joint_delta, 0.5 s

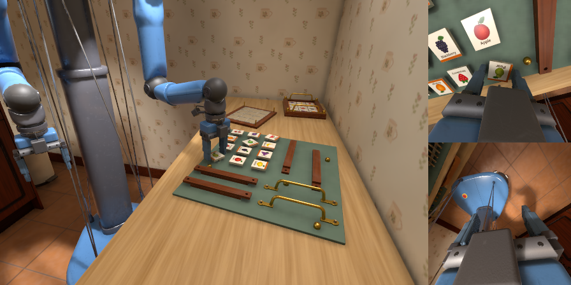R joints -4 -47 136 0 -90 4, 159 -210 836, 0 0 -100, 0 -100 0, 94. L joints 8 -7 112 0 -104 -8, 386 258 831, 0 0 -100, -1 -100 0, 60. Torso joints 711. Base. Camera 945 -206 1233, -69 57 -44, 63 77 0

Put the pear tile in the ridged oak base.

L504501509500489506485 B500500500
